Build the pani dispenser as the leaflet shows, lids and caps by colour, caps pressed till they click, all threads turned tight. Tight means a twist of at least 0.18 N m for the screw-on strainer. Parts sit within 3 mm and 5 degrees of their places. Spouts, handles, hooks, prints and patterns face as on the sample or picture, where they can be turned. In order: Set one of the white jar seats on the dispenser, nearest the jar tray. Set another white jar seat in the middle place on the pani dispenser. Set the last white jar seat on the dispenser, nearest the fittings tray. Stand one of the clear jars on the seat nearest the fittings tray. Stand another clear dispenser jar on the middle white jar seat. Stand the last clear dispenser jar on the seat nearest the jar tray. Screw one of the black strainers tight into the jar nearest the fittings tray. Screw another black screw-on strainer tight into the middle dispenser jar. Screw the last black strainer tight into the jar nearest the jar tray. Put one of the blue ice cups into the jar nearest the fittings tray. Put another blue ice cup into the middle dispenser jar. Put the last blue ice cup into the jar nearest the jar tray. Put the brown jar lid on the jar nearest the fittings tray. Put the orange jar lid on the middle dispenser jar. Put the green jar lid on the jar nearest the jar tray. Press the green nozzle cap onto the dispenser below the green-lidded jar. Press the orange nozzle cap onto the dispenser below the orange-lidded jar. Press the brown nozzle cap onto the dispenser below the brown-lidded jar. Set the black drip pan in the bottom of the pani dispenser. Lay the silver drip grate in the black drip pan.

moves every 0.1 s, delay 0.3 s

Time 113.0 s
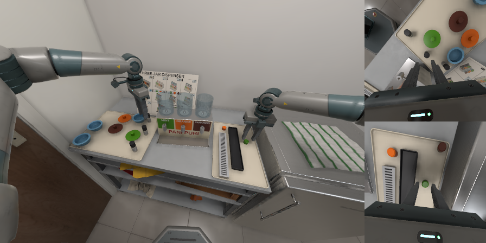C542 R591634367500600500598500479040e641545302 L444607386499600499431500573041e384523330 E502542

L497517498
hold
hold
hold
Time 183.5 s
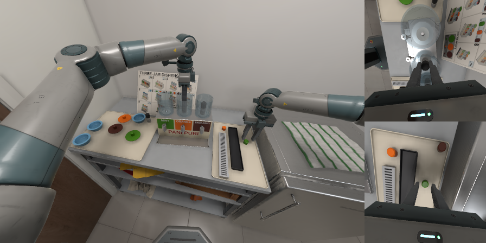C542 R591634367500600500598500479040e641545302 L500590390500600500516500599025e428528345 E502542

L499499499500568500500e505505502
L499499499500568500500
L499499499500568500500
L499499499500569500500
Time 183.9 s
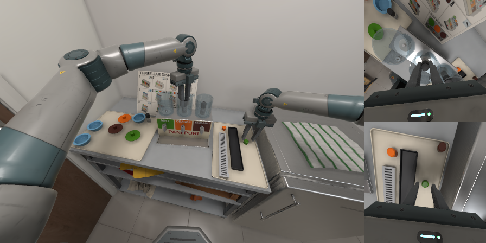C542 R591634367500600500598500479040e641545302 L500590390500600500584500554025e428531346 E502542

L499499499500569500500
L499499499500565500500
L499499499500545500500
L499499499500523500500
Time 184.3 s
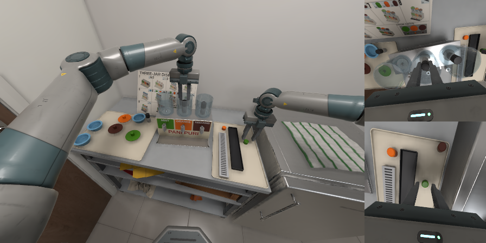C542 R591634367500600500598500479040e641545302 L500590391500600500597500474025e428532346 E502542

hold
hold
hold
L499499499500500500510
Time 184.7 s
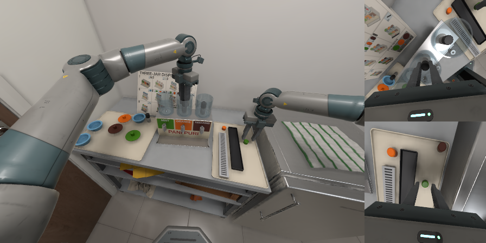C542 R591634367500600500598500479040e641545302 L500590391500600500565500424025e428534347 E502542

L499499499500500500509
hold
hold
L499499498500496500500
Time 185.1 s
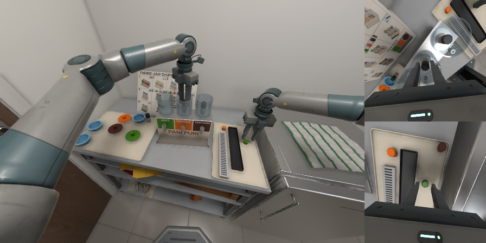C542 R591634367500600500598500479040e641545302 L500590391500600500564500423035e428534347 E502542

L499499499500478500500
L499499499500458500500
L499499499500443500500
L499499498500438500500e502494499
L499498499500436500500
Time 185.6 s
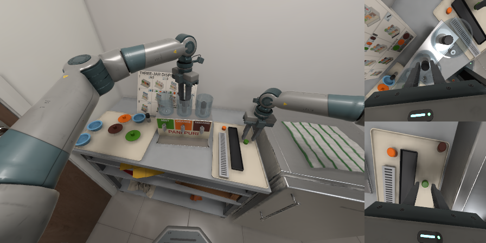C542 R591634367500600500598500479040e641545302 L500590391500600500570500428034e428534347 E502542

L498498499500436500500
L499499499500436500500
L499499499500436500500
L499499499500436500500
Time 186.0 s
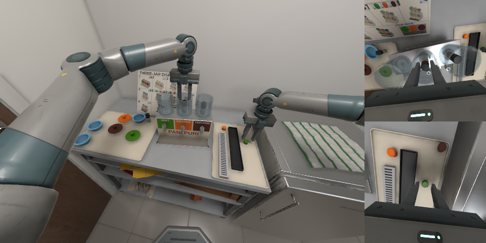C542 R591634367500600500598500479040e641545302 L500590390500600500600500492034e428532346 E502542

L499499499500436500500
L499499498500436500500
L499499498501436500500
L499499499501436500500e502492498
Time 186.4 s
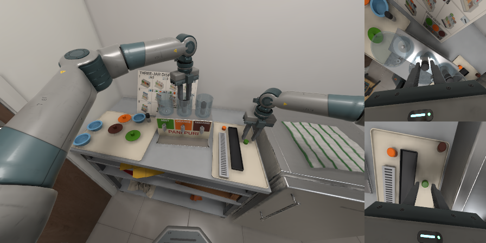C542 R591634367500600500598500479040e641545302 L500590391500600500576501565034e428530346 E502542

L499499499501436500500
L499499499500436499500
L499498499500437499500
L498499499500437500500
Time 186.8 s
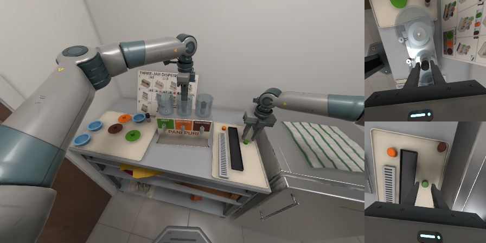C542 R591634367500600500598500479040e641545302 L500590390500600500509500600034e428528345 E502542

L499499499500436500500
L499499499500436500500
L499499499500436500500
L499499498500436500500e505490498
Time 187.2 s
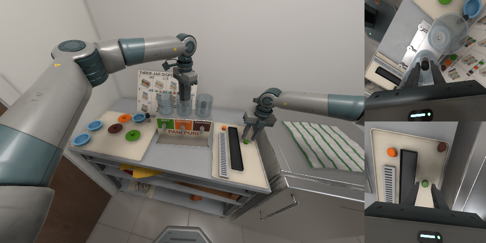C542 R591634367500600500598500479040e641544302 L500590391500600500437500577034e428525345 E502542

L499499499500436500500
L499499499500436500500
L499498499500436500500
L499499498500436500500
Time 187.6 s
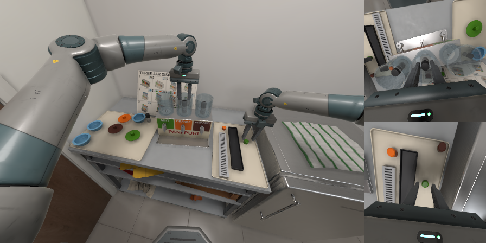C542 R591634367500600500598500479040e641544302 L500590391500600500401500510034e429522344 E502542

L499499499500437500500
L499499499500437500500
L499499499500436500500
L499499499500436500500
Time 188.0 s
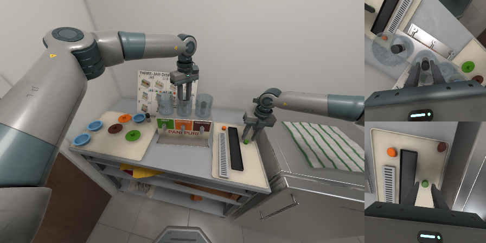C542 R591634367500600500598500479040e641545302 L500590391500600500422500437034e429518343 E502542

L498499499500440500500
L498499498500458500500e507491497
L499499499500478500500
hold
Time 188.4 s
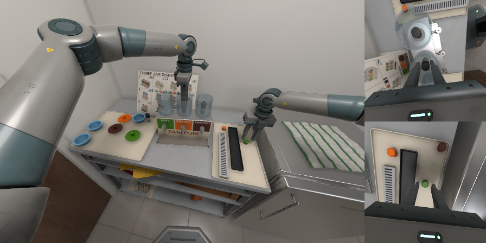C542 R591634367500600500598500479040e641545302 L501590391500600500489500401034e430514342 E502542

L499499499500499500485
hold
hold
hold
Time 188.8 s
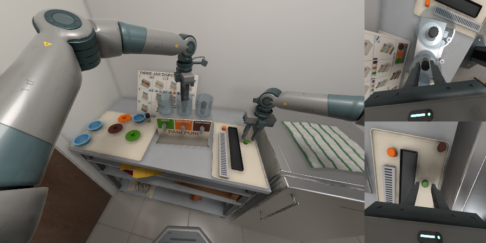C542 R591634367500600500598500479040e641545302 L500590391500600500526500404034e432511340 E502542

hold
hold
L499499499500522500500
L499499499500543500500
L499499499500559500500
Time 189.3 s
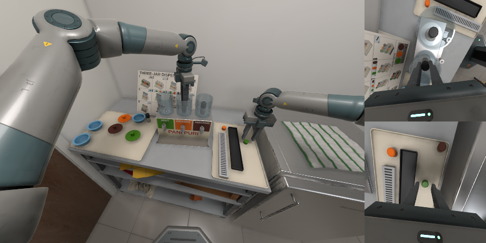C542 R591634367500600500598500479040e641545302 L500590391500600500526500403025e431511340 E502542

L498499499500563500500
L498499499500564500500
L498499499500564500500
L498499500500564500500
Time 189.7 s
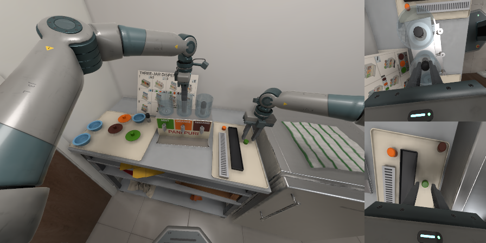C542 R591634367500600500598500479040e641545302 L501590390500600500476500403025e431514341 E502542

L498499500500564500500
L499499500500564500500
L499499500500563500500
L499499500500563500500
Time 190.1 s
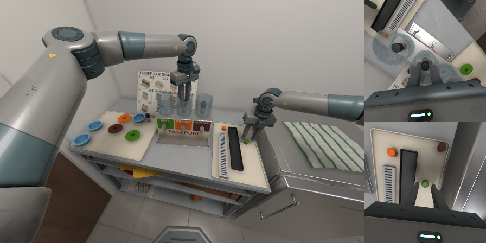C542 R591634367500600500598500479040e641545302 L500590390500600500415500448025e429518343 E502542

L499499500500564499500
L499499500500564499500e502508503
L499499500500564500500
L499499500500564500500
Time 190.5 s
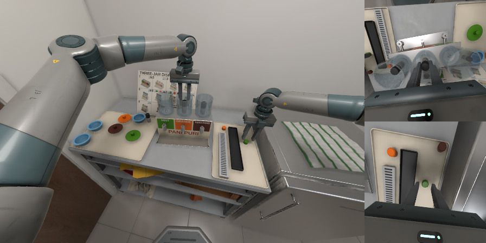C542 R591634367500600500598500479040e641545302 L500590390500600500403500522025e429522344 E502542

L499499500500564500500
L499499500500564500500
L500499499500564500500
L500499499500564500500
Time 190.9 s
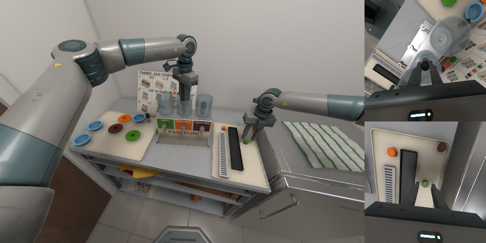C542 R591634367500600500598500479040e641545302 L500590391500600500447500585025e428525345 E502542

L500499499500564500500
L500499499500564500500
L500499499500564500500
L499499499500564500500
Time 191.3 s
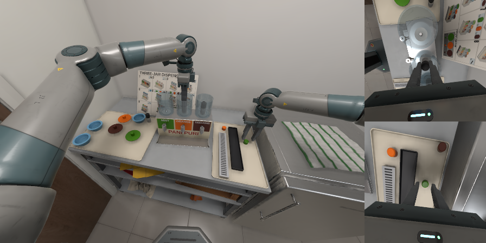C542 R591634367500600500598500479040e641545302 L500590391500600500522500598025e428528345 E502542

L499499499500564500500
L499499499500564500500
L499499499500564500500
L499499499500564500500e504503501
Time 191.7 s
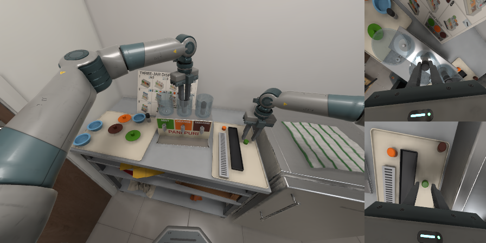C542 R591634367500600500598500479040e641545302 L500590391500600500584500554025e428531346 E502542

L499499499500563500500
L499499499500563500500
L499499499500560500500
L499499499500543500500
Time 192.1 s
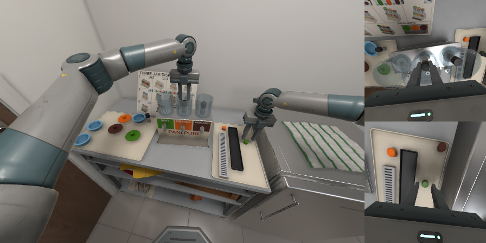C542 R591634367500600500598500479040e641545302 L500590391500600500598500479025e428533346 E502542

hold
hold
hold
hold
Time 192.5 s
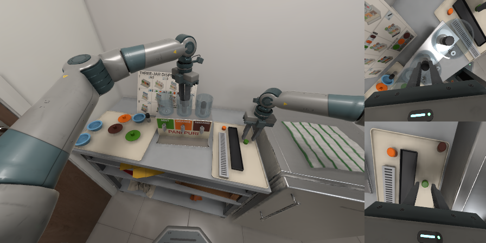C542 R591634367500600500598500479040e641545302 L500590391500600500566500425025e428534347 E502542

L499499499500500500510
L499499499500500500509
hold
L499499498
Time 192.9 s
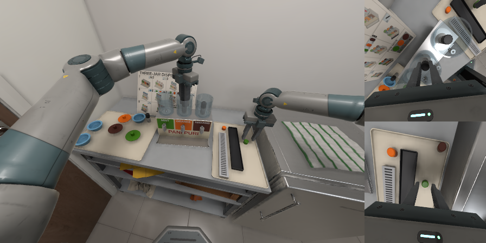C542 R591634367500600500598500479040e641545302 L500590391500600500564500424028e428534347 E502542

L499499498500489500500
L499499498500468500500
L498499499500449500500
L499499499500439500500
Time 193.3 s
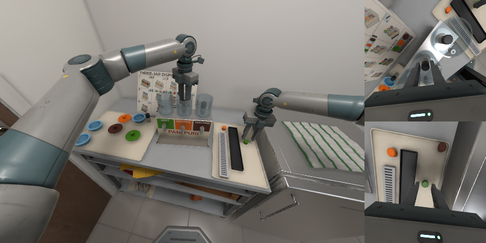C542 R591634367500600500598500479040e641545302 L501590391500600500565500424034e428534347 E502542

L499499499500436500500
L499499499500436500500
L499499499500436500500
L499498499500436500500e503493499
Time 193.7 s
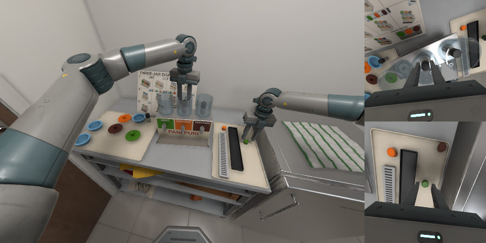C542 R591634367500600500598500479040e641545302 L500590391500600500596500473034e428533346 E502542

L499498499500436500500
L499498499500436500500
L499500498500436500500
L499499498500436500500
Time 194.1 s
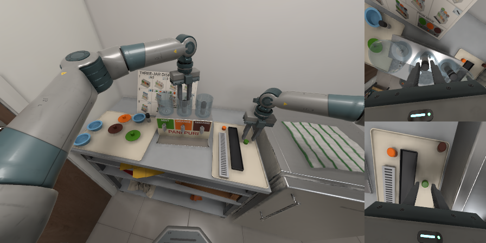C542 R591634367500600500598500479040e641545302 L501590391500600500587500549034e428531346 E502542

L499499499501437500500
L499499499501437500500
L499499499500436500500
L499499499500436500500e503493498
